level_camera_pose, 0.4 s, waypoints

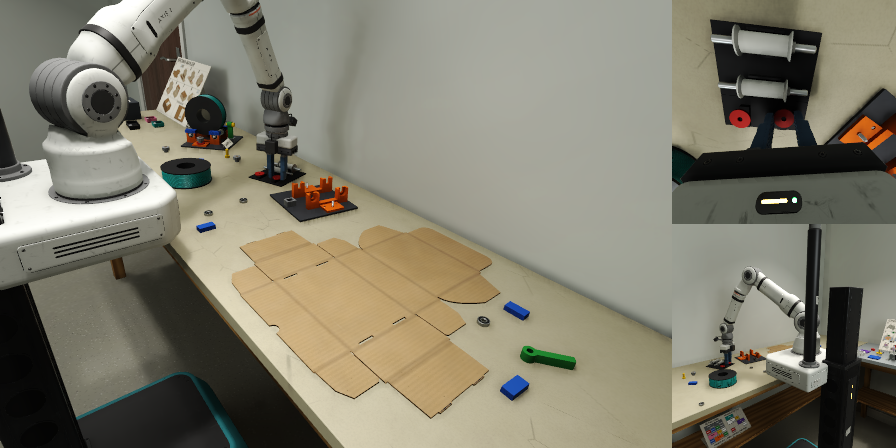R -154 450 1172, 0 100 0, 94 0 -33, 28. Base. Camera 1294, 2 46 89, 100 -5 0
R462613543500600500594500467028 B500500500

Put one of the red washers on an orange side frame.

R463607542500600500595500470000
